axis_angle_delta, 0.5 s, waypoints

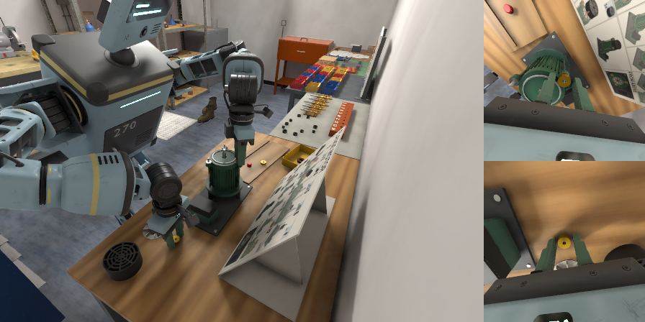R 484 -240 16, 1 0 -100, 10 -100 0, 31. L 554 -5 178, 0 -2 -100, 68 -73 1, 32. Base. Camera 821 -518 579, -37 73 -58, 88 47 4

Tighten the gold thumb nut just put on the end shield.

right position: 0.0 0.0 0.0
left position: 0.0 0.0 -0.1; rotation: 0.02 0.02 -1.00 3.0; gripper: 1.5
base: 0.0 0.0 0.0
